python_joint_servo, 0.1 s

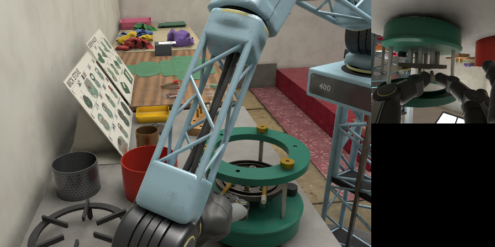R joints -13 65 6 76 -23 107 80, 617 73 128, -75 -55 -37, 60 -80 0, 4, tips 0 -16 175, 30 95 176, 0 12 178, -30 97 176. Torso joints 506. Base. Camera 967 553 540, -46 -79 -39, -86 51 -3
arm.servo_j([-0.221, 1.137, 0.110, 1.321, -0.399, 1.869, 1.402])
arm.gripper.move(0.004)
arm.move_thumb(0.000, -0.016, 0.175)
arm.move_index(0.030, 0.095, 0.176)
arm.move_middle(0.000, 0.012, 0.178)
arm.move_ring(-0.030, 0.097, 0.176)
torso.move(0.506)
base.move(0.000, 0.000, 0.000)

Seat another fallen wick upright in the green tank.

arm.servo_j([-0.182, 1.061, 0.160, 1.337, -0.377, 1.770, 1.402])
arm.gripper.move(0.000)
arm.move_thumb(0.000, -0.009, 0.172)
arm.move_middle(0.000, -0.001, 0.172)
